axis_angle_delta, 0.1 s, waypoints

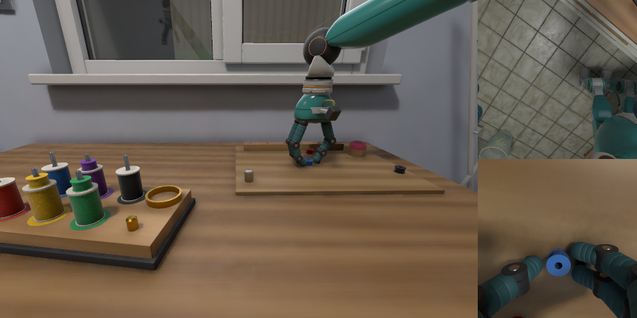R 475 -458 26, 0 -2 -100, 37 93 -1, 24, tips 0 -21 146, 12 20 146, -12 20 147. L 369 379 480, 0 0 -100, 0 -100 0, 126, tips 0 75 145, 12 -74 147, -12 -74 147. Base. Head -34 20. Camera 174 -52 196, 78 -53 -34, -56 -83 0

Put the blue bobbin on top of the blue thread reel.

right position: 0.0 0.0 -0.1; rotation: 0.63 0.78 -0.04 0.4; gripper: 1.4; thumb: 0.0 0.5 0.0; index: 0.0 -0.3 0.1; middle: 0.0 -0.5 0.0
left position: 0.0 -0.1 0.0; rotation: -0.27 -0.76 -0.59 0.1
base: 0.0 0.0 0.0
head: 0.8 -0.2
